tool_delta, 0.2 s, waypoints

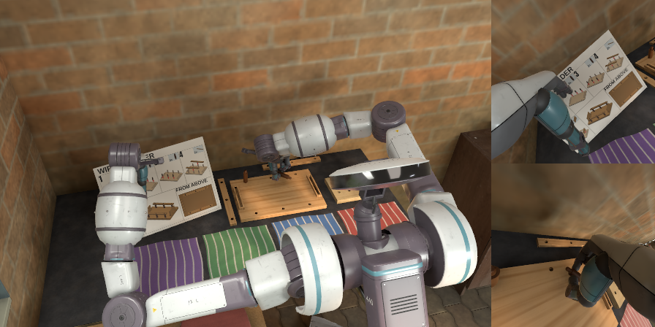R 138 1203 1387, 13 99 -5, 53 -3 85, 5, tips 25 39 133, 27 73 135, 9 56 81. L -364 1015 1123, 0 100 0, 22 0 -97, 119, tips 21 14 152, 30 -130 154, 6 -130 154. Base. Camera 1261, -1 63 77, 100 1 0

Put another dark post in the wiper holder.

R511500462504520493495t501503499i500497499m500500500 L500500500 B500500500
